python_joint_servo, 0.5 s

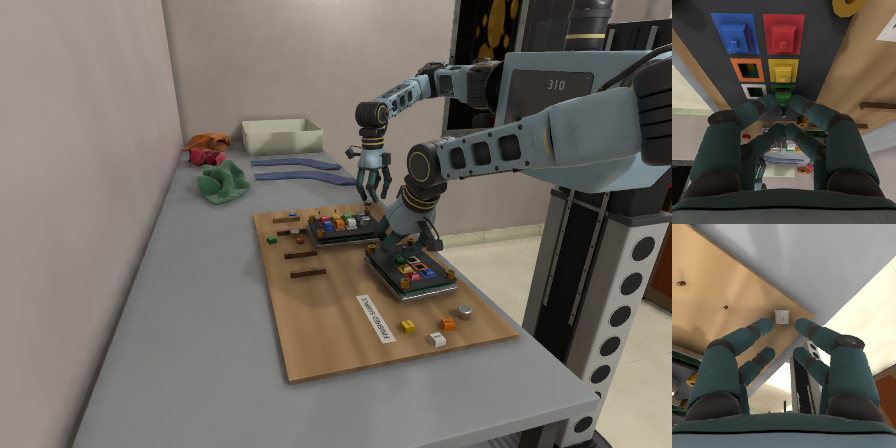R joints 81 98 -98 132 -96 77 -1, 308 -351 43, -4 6 -100, -82 -58 0, 22, tips 19 -19 131, 19 19 131, -19 18 131, -19 -18 131. L joints 100 38 -115 117 -86 41 79, 400 7 63, 4 -48 -88, 100 8 0, 11, tips 18 13 131, 19 -15 131, -19 -5 131, -19 7 131. Torso joints 650. Base. Camera 693 629 403, -25 -89 -39, -96 27 0
right.servo_j([1.422, 1.714, -1.710, 2.312, -1.676, 1.346, -0.014])
right.gripper.move(0.022)
right.move_thumb(0.019, -0.019, 0.131)
right.move_index(0.019, 0.019, 0.131)
right.move_middle(-0.019, 0.018, 0.131)
right.move_ring(-0.019, -0.018, 0.131)
left.servo_j([1.737, 0.666, -2.009, 2.040, -1.505, 0.720, 1.373])
left.gripper.move(0.011)
left.move_thumb(0.018, 0.013, 0.131)
left.move_index(0.019, -0.015, 0.131)
left.move_middle(-0.019, -0.005, 0.131)
left.move_ring(-0.019, 0.007, 0.131)
torso.move(0.650)
base.move(0.000, 0.000, 0.000)

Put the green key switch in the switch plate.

right.move_thumb(0.019, -0.020, 0.132)
left.servo_j([1.735, 0.665, -2.014, 2.043, -1.517, 0.715, 1.388])
left.gripper.move(0.000)
left.move_thumb(0.018, 0.010, 0.129)
left.move_index(0.019, -0.010, 0.129)
left.move_middle(-0.019, -0.001, 0.129)
left.move_ring(-0.019, 0.003, 0.129)
